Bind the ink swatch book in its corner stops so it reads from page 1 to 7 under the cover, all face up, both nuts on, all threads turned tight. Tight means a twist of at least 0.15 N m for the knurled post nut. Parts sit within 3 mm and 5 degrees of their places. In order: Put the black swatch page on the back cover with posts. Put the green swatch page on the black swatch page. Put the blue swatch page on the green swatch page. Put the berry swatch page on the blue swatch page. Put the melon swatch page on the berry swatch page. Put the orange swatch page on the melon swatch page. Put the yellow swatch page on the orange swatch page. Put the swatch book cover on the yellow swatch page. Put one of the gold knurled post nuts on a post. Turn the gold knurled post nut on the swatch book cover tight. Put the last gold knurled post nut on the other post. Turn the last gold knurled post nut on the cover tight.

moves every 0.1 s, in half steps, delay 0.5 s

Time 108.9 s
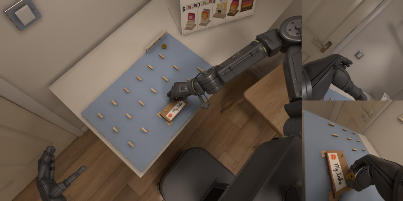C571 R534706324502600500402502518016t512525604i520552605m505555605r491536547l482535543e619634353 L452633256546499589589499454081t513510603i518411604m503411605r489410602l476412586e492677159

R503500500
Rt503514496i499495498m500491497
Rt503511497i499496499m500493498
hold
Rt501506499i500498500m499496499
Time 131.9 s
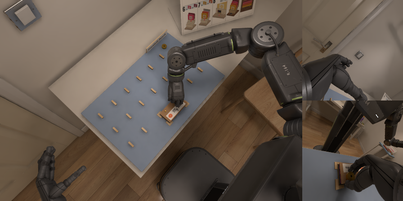C571 R534706324500600500513500401022t513521604i520555605m506556605r491534556l482533550e598638351 L452633256546499589589499454081t513510603i518411604m503411605r489410602l476412586e492677159

R501498498500578500500i499495498m500496498r500500498
R501498498500600500500t501511497i499494499m500494498r500500498l500500498e574484512 Le499500502
R501496498500614500500t502512497r500500498l500500498
R498496499500620500500t502513497r500500498
R498498499499618502500t502514496i499493498m499493498r500501498l500500498
R500498500500610503500t502516495i499492497m499492497r500501498l500501498
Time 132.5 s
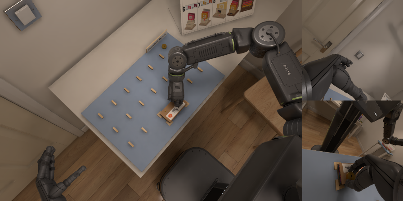C571 R534706324500600500504500400018t512524604i520554605m505555605r492533552l483533547e599638352 L451633256546499589589499454081t513510603i518411604m503411605r489410602l476412586e492677159

R500498500499602502500e528460496
R501498498499598502500m500492497r500501499e528492499
R501500498497598500500
R503500500499604502500
R502500501500612503500
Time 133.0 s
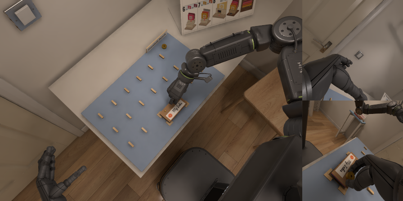C571 R534706324501600501434502425017t513525604i520554605m505555605r492534549l482534544e614633353 L452633256546499589589499454081t513510603i518411604m503411605r489410602l476412586e492677159

R500498503502620504500r500501499
R502500501502624504500e445540503
R502500501502616504500e424520500
R502500501502602504500e409492493
R503500500502574501500e420478492
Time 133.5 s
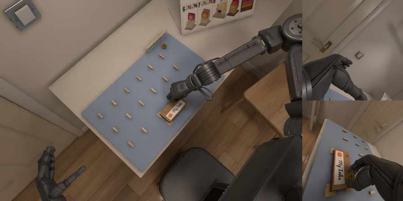C571 R534706324503600500401502486017t512525604i520553605m505555605r492535548l482535543e620632353 L451633256546499589589499454081t513510603i518411604m503411605r489410602l476412586e492677159

R502500501502544501500
hold
hold
hold
hold
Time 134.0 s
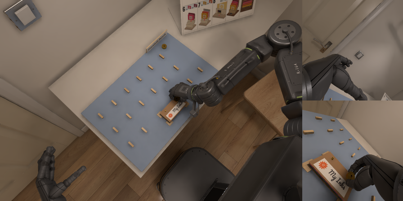C571 R534706324500600499422501562017t513525604i520553605m506555605r492536547l482535543e611638353 L451633256546499589589499454081t513510603i518411604m503411605r489410602l476412586e492677159

Rt502511497i499495499m499494498
R503498500500496500500t500503499i500498499m500498499e500488500
R503492500500484500500t500499500i500501500m500501500e512482501
R503488500500464500500t500499500i500501500m500502500e530476503
R502486501500432500500t500499500i500502500m500502500e559474505
